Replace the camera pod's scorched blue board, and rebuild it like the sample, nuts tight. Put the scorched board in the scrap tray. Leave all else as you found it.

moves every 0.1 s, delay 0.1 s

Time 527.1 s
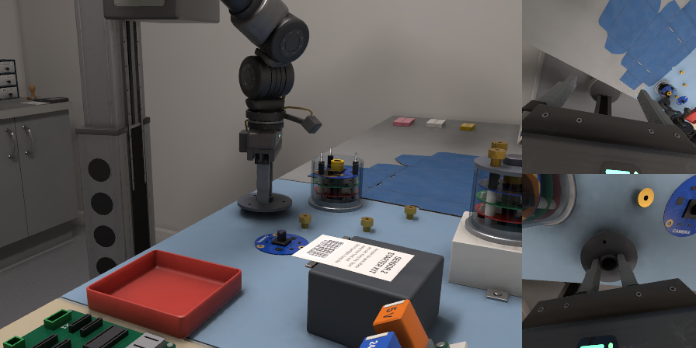C516 R502576472500600500485500401031e471468435 L590477582500600500482500402110e540404622

R500510500
hold
hold
R500500501
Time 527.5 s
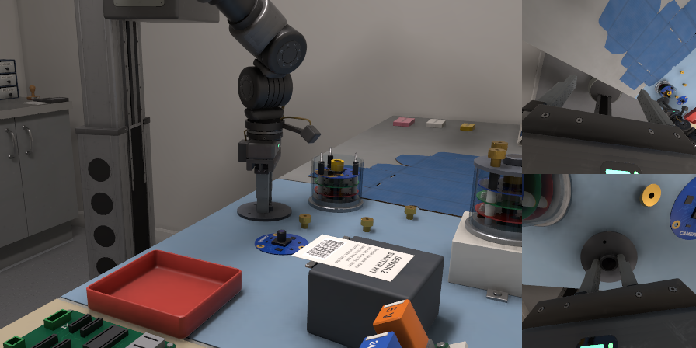C516 R502579472500600500485500401031e471471436 L590477583500600500482500402110e540404622

hold
R500500501500500500510
R500500500500500500507
hold
hold
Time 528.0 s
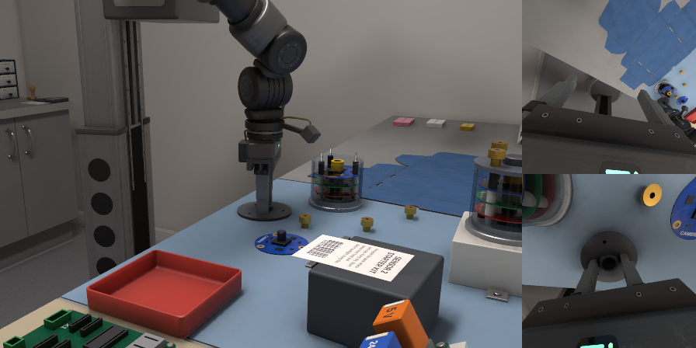C516 R502579472500600500485500401038e471471436 L590477583500600500482500402110e540404622

R500499500
R500492500500499500500
R500482500500497500500
R501467501500492500500e498480495
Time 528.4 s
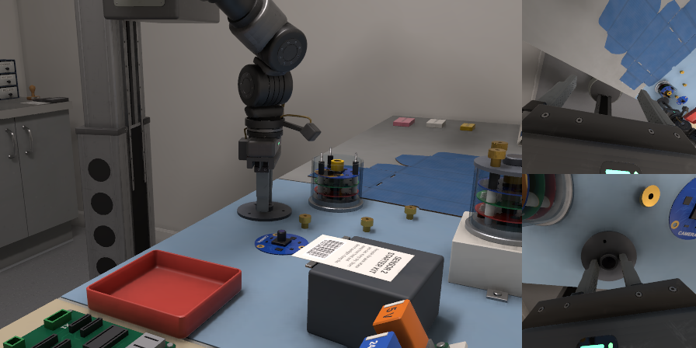C516 R503577472500600500486500401038e471470436 L590477583500600500482500402110e540404622

R503455502500487500500e498473494
R510448504500482500500
R516448505500479501500
R528456509500478501500
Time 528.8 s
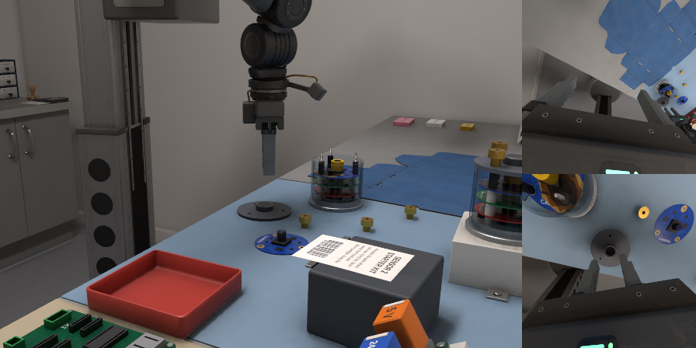C516 R505559473501600500506500400038e469461434 L590477583500600500482500402110e540404622

R539467513500478501500
R547482516500480501500
R548494516500483500500
R539499513500488500500e534496520
